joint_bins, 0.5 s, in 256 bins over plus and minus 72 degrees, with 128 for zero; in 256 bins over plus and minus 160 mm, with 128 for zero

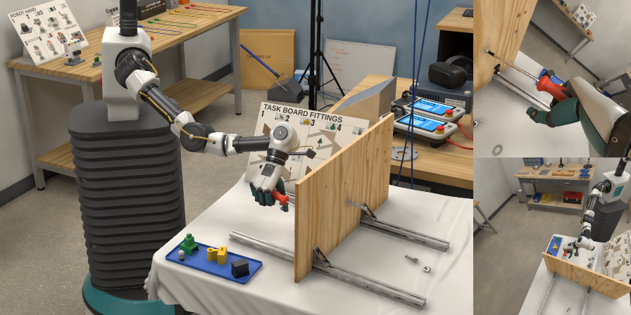R joints 49 39 50 -13 -107 97, 422 -662 866, -2 -4 -100, -64 -76 4, 0, tips 53 18 120, 18 27 90, 6 34 68, -10 34 62, -24 37 53. Torso joints 275. Base. Camera 180 -2319 1853, 8 90 -44, 99 -11 -3

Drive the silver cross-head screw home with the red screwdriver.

130 136 131 159 123 137 1 128 128 128 128 128 128 128 128 128 129 128 127 128 128 128 128 128 128 128
